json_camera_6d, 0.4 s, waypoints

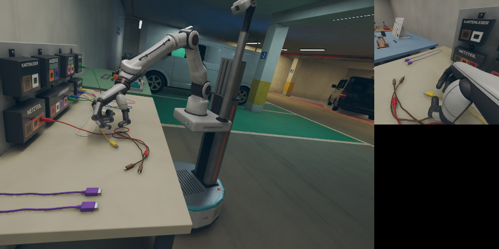R -276 19 754, 21 97 -6, -68 10 -72, 13, tips 25 42 154, 25 91 156, 9 61 106, -14 57 94, -30 55 85. Base. Camera 1210, 18 -93 -31
{"arm": {"position": [-0.276, 0.019, 0.754], "rotation": [0.697, -0.196, -0.690, -0.684, 0.104, -0.722], "gripper": 0.013, "thumb": [0.025, 0.042, 0.154], "index": [0.025, 0.091, 0.156], "middle": [0.009, 0.061, 0.106], "ring": [-0.014, 0.057, 0.094], "little": [-0.030, 0.055, 0.085]}, "base": [0.000, 0.000, 0.000]}

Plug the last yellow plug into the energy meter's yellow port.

{"arm": {"position": [-0.278, 0.071, 0.741], "rotation": [0.692, -0.195, -0.695, -0.691, 0.102, -0.716], "gripper": 0.013, "thumb": [0.024, 0.043, 0.154], "index": [0.025, 0.091, 0.156], "middle": [0.009, 0.062, 0.106], "ring": [-0.014, 0.057, 0.094], "little": [-0.030, 0.055, 0.085]}, "base": [0.000, 0.000, 0.000]}
